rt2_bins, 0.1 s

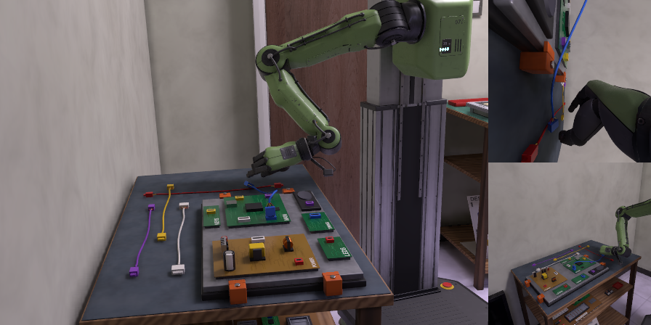R 81 -574 832, -68 -50 -53, 46 -86 21, 26, tips 15 18 124, 15 75 125, 6 44 74, -10 40 66. Base. Camera 1463 -961 1271, -93 24 -27, 26 96 -5

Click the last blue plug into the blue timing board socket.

0 124 125 123 130 123 129 187 128 128 128 128 128 128 128 128 128 128 128 128 128 128 128
